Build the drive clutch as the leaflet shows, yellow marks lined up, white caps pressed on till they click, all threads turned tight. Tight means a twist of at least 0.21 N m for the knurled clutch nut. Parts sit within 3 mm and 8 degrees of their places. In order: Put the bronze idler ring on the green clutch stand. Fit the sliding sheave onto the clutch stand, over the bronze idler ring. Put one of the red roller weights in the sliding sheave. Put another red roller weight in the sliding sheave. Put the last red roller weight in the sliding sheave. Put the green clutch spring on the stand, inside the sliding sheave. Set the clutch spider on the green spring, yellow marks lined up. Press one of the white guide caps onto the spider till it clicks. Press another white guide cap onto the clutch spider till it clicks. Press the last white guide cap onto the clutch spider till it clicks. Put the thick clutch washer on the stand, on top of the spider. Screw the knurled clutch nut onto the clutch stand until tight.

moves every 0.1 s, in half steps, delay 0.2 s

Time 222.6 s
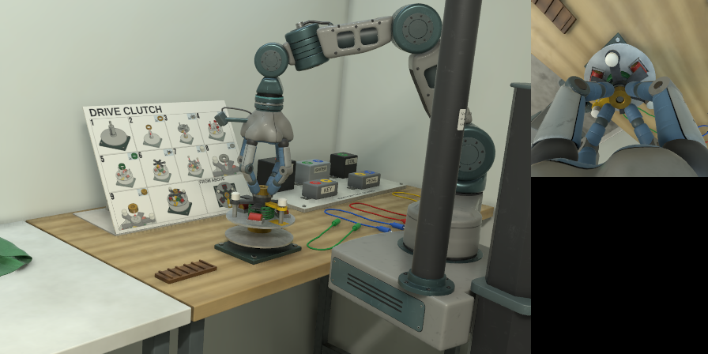C513 R505590600500600500564500577031t500475657i526500658m500525657r476500658e574504595

Rt500495500i504500499m500504500
Ri501500500
R500490500
R500474500
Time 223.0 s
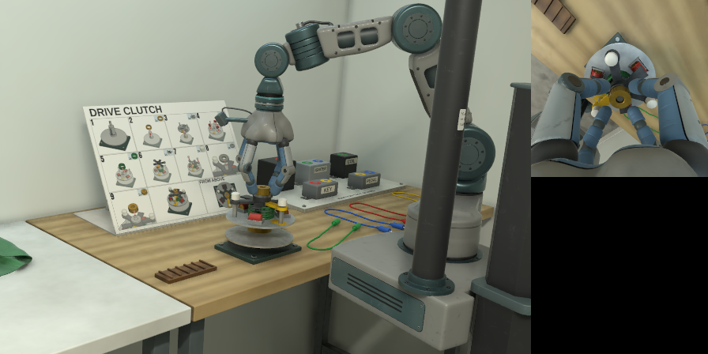C513 R505590600500600500564500576045t500468657i532500657m500532657r469500658e574504595

R500450500502492504500t500488500i512500500m500512500r488500500
R500430500506478508500t500483500i518500500m500518500r482500500
R502422499510460513500t500485500
R501424497515444517500
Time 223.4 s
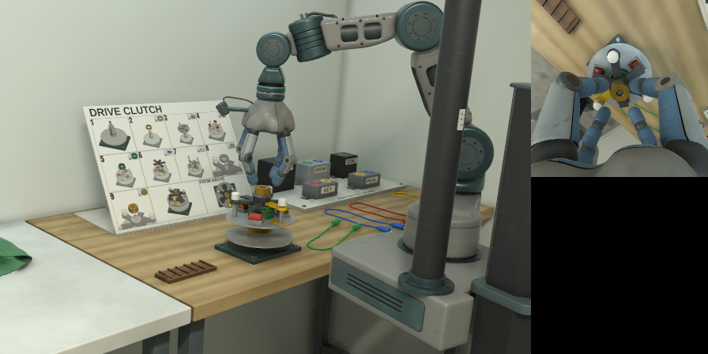C513 R505583600498600501561501579055t500462657i537500658m500537658r463500658e576503595

R501430497520436519500
R502430499524436517500
R502438499522446514500
R500452500515462508500
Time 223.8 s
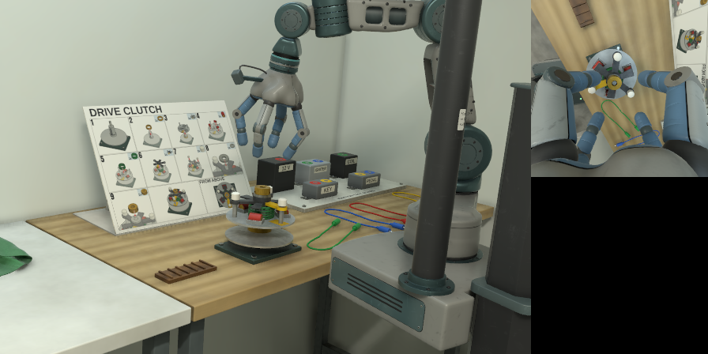C513 R505567600483598509525496597079t500451657i549500658m500549658r451500658e586499593

R498470501509480505500
R497486499
R499498498502498499500
R500500500
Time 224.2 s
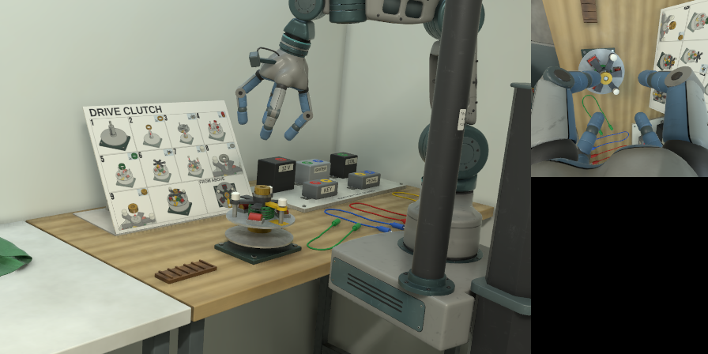C513 R505558600475596513502487599080t500451657i550500658m500550658r450500658e592497594

R500500500500500500500
hold
hold
hold
hold
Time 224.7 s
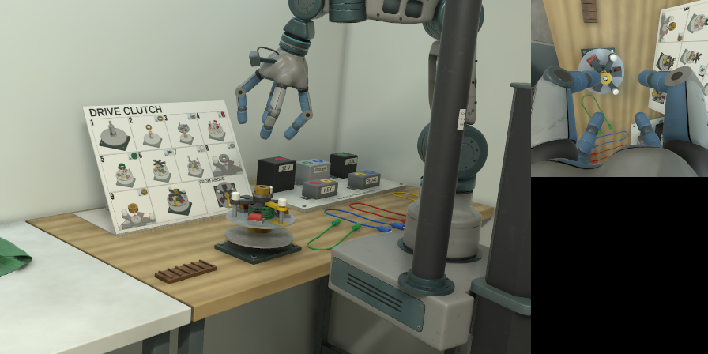C513 R505558600475596513502487599080t500451657i550500658m500550658r450500658e592497594

R500502500
R498504501
hold
hold
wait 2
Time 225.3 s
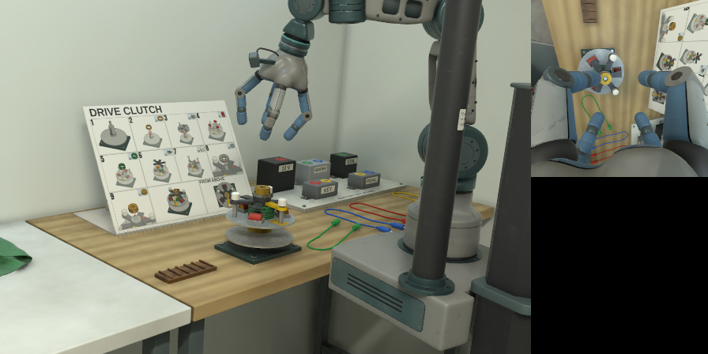C513 R505558600475596513502487599080t500451657i550500658m500550658r450500658e592497593

hold
hold
hold
hold
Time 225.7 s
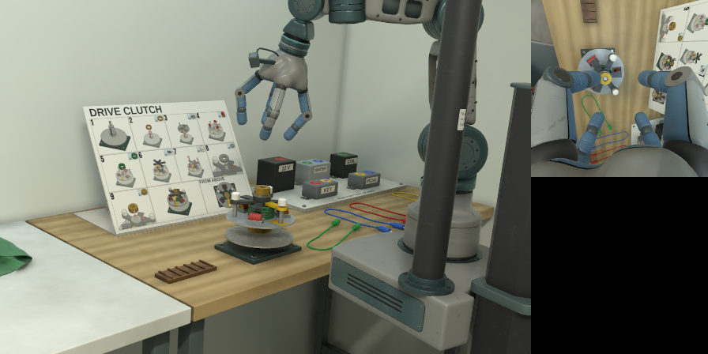C513 R505558600475596513502487599080t500451657i550500658m500550658r450500658e592497593

hold
hold
hold
hold
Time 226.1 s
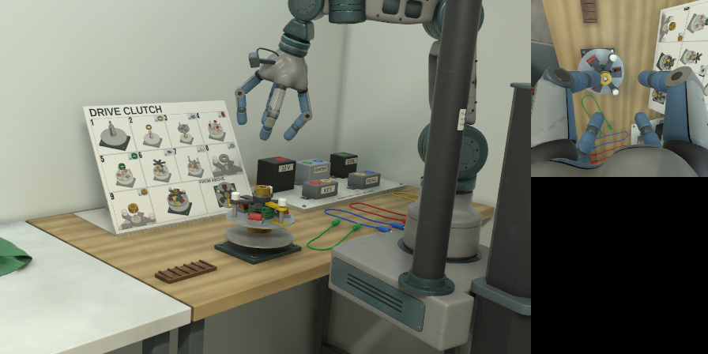C513 R505558600475596513502487599080t500451657i550500658m500550658r450500658e592497593

done
